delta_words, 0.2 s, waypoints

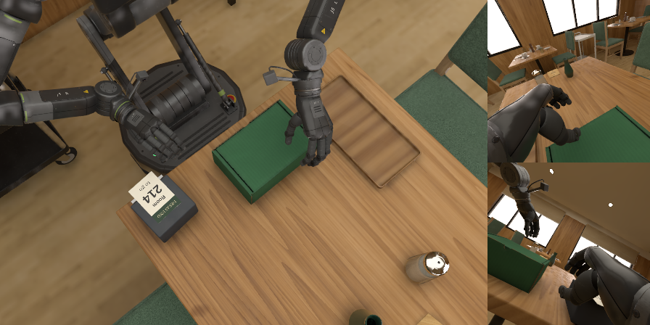R -178 1050 433, 68 56 -47, 38 -82 -44, 33, tips 15 23 124, 21 71 125, 4 71 125, -12 72 122, -27 74 109. L 117 989 397, -26 90 -35, -53 17 83, 55, tips 15 -14 124, 21 -81 125, 4 -87 125, -12 -87 122, -27 -84 109. Base. Camera 1891, -1 94 35, 100 1 0

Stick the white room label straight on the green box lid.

R left 90 down 11 near 43 tipnear 15 ccw 1 tipright 13 close 1t500500500i500500500m500500500l500500500 L left 14 up 10 away 19 tipaway 2 cw 2 tipright 3 close 12t500496500i500508500m500508500r500508500l500508500 B500500500
